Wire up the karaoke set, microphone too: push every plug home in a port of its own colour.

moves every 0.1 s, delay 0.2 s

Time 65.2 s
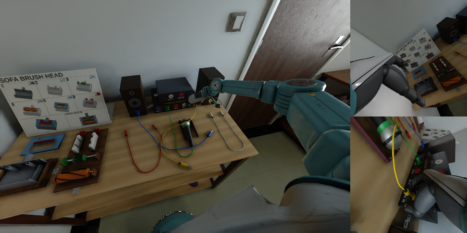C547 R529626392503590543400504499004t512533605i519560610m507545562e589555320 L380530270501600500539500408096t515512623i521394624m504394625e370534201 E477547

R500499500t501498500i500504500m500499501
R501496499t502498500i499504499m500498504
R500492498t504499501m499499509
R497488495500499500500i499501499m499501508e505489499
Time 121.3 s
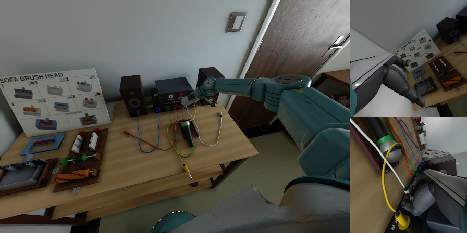C547 R515626386489590542404500474002t518535606i519557608m507545563e582554323 L380530270501600500539500408096t515512623i521394624m504394625e370534201 E477547

R502499499505504501500
R502499499506505501500
R501499500505505501500
R500499501503503501500
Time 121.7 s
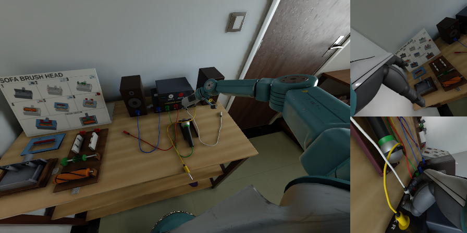C547 R516625386490588547403500478002t518535606i519557608m507545563e585553322 L380530270501600500539500408096t515512623i521394624m504394625e370534201 E477547

R499499503
R499500504
R498500504t500504499
R498501504
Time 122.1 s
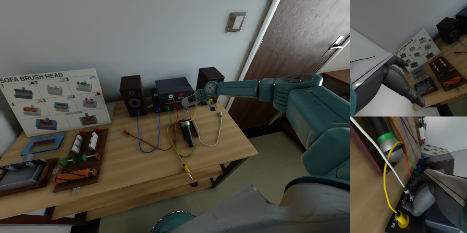C547 R516625387491586551402500481002t518535606i519557608m507545563e587552321 L380530270501600500539500408096t515512623i521394624m504394625e370534201 E477547

R498501504
hold
hold
hold
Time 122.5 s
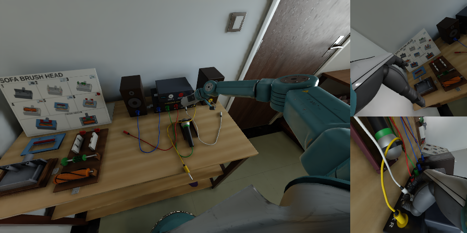C547 R515625388490586551402500481001t518535606i519557608m507545563e585553322 L380530270501600500539500408096t515512623i521394624m504394625e370534201 E477547

hold
R500501498
R501501496499500500500
R501501497496500499500
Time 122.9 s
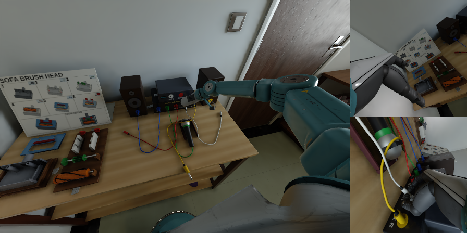C547 R515625388490586551402500481001t518535606i519557608m507545563e585553322 L380530270501600500539500408096t515512623i521394624m504394625e370534201 E477547

R500501500492500498500
R498501501490500497500
R498501502490500497500
R499501503
